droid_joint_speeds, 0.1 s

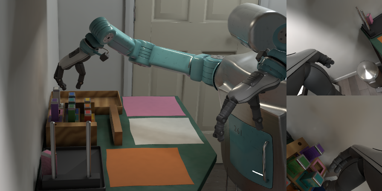R joints 109 64 -66 100 58 -99 39, 589 -435 972, -8 -22 -97, 95 -32 -1, 31, tips 15 24 124, 21 70 125, 4 70 125. L joints 147 62 -80 134 100 -98 73, 418 221 1043, 0 0 -100, -100 0 0, 96, tips 15 12 123, 21 -106 124, 4 -106 125. Torso joints 134. Base. Camera 1034 893 1416, -45 -83 -32, -88 47 4

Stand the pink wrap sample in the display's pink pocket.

[-0.05, 0.01, 0.05, 0.15, 0.07, 0.19, -0.14, 0.64, 0.000, 0.000, 0.000, 0.000, 0.000, 0.000, 0.000, 0.000, 0.000, 0.00, 0.00, 0.00, 0.00, 0.00, 0.00, 0.00, 0.00, 0.000, 0.000, 0.000, 0.000, 0.000, 0.000, 0.000, 0.000, 0.000, 0.000, 0.000, 0.000, 0.00]
